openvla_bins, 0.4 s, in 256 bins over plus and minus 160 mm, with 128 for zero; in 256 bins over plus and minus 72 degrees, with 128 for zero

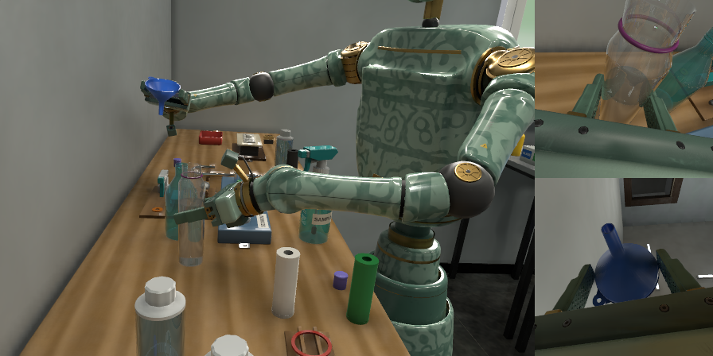R -256 -215 1002, 8 -1 -100, 98 20 8, 81. L -155 67 800, -90 23 36, 29 -28 92, 49. Base. Camera 427, 7 -95 -31

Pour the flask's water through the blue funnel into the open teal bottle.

160 170 66 113 118 112 185 128 128 128 128 128 128 108 128 128 128
